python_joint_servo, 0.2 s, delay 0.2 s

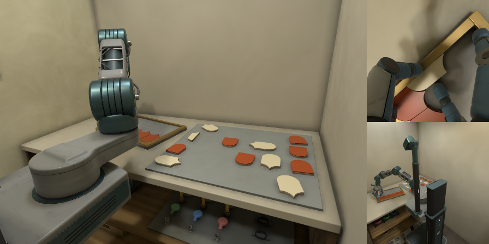R joints 7 -44 48 72 -12 50 150, 612 335 34, 4 20 -98, -21 -95 -21, 32, tips 0 -26 157, 100 0 154, 0 26 157, -98 0 155. Torso joints 589. Base. Camera -218 -453 379, 84 43 -33, 43 -90 -5
arm.servo_j([0.130, -0.776, 0.833, 1.260, -0.215, 0.877, 2.614])
arm.gripper.move(0.032)
arm.move_thumb(0.000, -0.026, 0.157)
arm.move_index(0.100, 0.000, 0.154)
arm.move_middle(0.000, 0.026, 0.157)
arm.move_ring(-0.098, 0.000, 0.155)
torso.move(0.589)
base.move(0.000, 0.000, 0.000)

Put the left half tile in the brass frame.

arm.servo_j([0.124, -0.768, 0.805, 1.256, -0.223, 0.908, 2.623])
arm.gripper.move(0.035)
arm.move_thumb(0.000, -0.027, 0.157)
arm.move_index(0.111, 0.000, 0.148)
arm.move_middle(0.000, 0.028, 0.157)
arm.move_ring(-0.112, 0.000, 0.147)
